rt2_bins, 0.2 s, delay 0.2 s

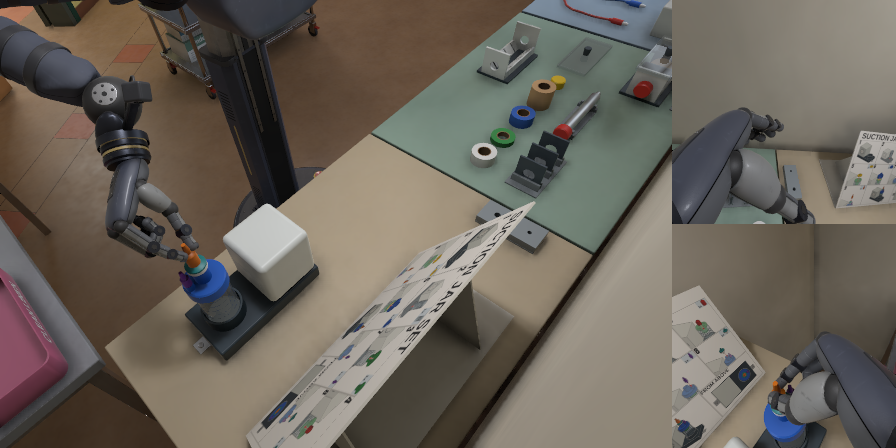R 409 -532 218, 69 14 -72, 23 -97 4, 0, tips 17 34 124, 16 54 125, 6 45 63, -10 43 56, -22 41 51. L 606 97 376, 4 -81 -59, -100 -8 4, 96, tips 15 12 123, 21 -106 124, 4 -106 125, -13 -107 122, -28 -104 102. Camera 808 -628 683, -44 43 -79, 77 63 -9

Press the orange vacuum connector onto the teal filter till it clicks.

0 128 128 128 128 128 128 243 128 126 128 128 130 128 128 128 128 128 128 128 128 128 128 128 128 128 128 128 128 0 128 128 128 128 128 128 128 128 128 128 128 128 128 128 128
